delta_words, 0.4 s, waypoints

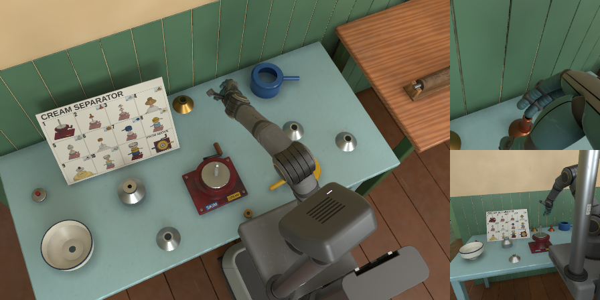R 51 1339 833, -48 84 25, 49 2 87, 36, tips 13 15 104, 18 64 105, 4 64 105. Base. Camera 2266, 5 91 42, 100 -5 0

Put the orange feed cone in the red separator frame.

R right 54 down 95 away 99 tipnear 4 ccw 11 tipright 11 open 1t500500500i500500499m500500500 B500500500
